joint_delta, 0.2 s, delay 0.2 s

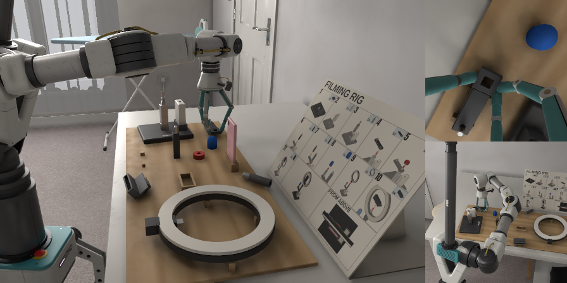R joints 118 0 -102 58 -75 86 42, 659 147 32, 0 0 -100, -97 -26 0, 17, tips 0 -35 198, 3 3 199, -3 3 199. Torso joints 141. Base. Camera 707 -1001 476, -3 92 -39, 100 4 0

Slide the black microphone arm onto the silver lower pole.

R535461534481517543376539t500537488i454473467m547472467 B500500500
